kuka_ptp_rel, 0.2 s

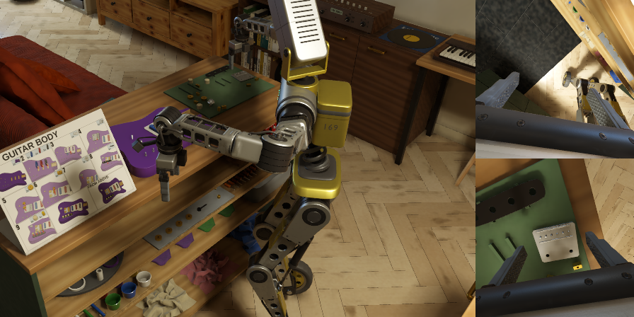R joints 81 82 -90 45 -85 83 6, 325 -706 66, 0 0 -100, -69 -72 0, 96. L joints -15 111 23 99 111 -93 17, 379 432 236, 0 0 -100, 0 -100 0, 110. Torso joints 424. Base. Camera 73 1578 1189, 8 -80 -59, -99 -14 4

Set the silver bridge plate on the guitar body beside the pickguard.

R: PTP_REL {A1 -1.65, A2 -0.61, A3 -0.39, A4 -0.93, A5 1.35, A6 -1.52, A7 -0.49}
